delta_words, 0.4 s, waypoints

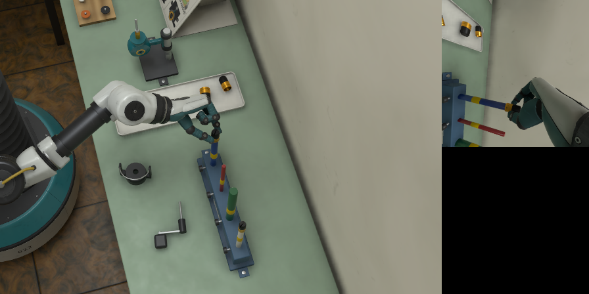R 42 1491 731, 64 63 -44, 60 -5 80, 6, tips 14 30 124, 16 57 126, 6 45 63, -10 43 56, -22 41 51. Base. Camera 1708, 3 91 42, 100 -4 0

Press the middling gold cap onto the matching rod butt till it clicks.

R right 1 up 4 tipaway 0 close 6t507532487i507468484m500500500r500500500l500500500 B500500500
